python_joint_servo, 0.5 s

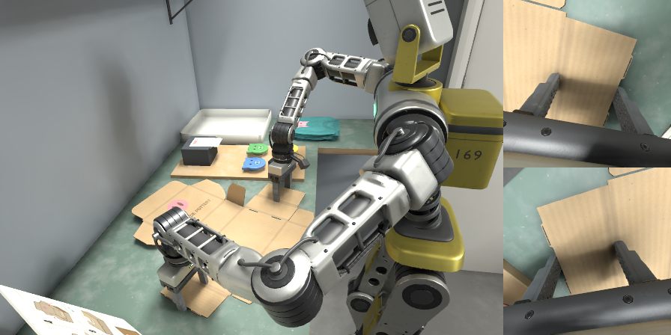R joints 95 36 -126 114 79 -56 95, 363 -133 15, 1 5 -100, 24 97 6, 71. L joints 55 53 -66 85 74 -83 15, 471 313 15, -2 -6 -100, 23 97 -7, 71. Torso joints 472. Base. Camera 142 763 643, 30 -82 -50, -95 -30 -6
right.servo_j([1.655, 0.621, -2.191, 1.997, 1.376, -0.970, 1.651])
right.gripper.move(0.071)
left.servo_j([0.968, 0.917, -1.154, 1.476, 1.290, -1.443, 0.259])
left.gripper.move(0.071)
torso.move(0.472)
base.move(0.000, 0.000, 0.000)

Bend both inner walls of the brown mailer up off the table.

right.servo_j([1.707, 0.724, -2.155, 2.071, 1.413, -0.892, 1.599])
right.gripper.move(0.070)
left.servo_j([0.983, 0.945, -1.085, 1.474, 1.441, -1.484, 0.199])
left.gripper.move(0.070)
torso.move(0.474)
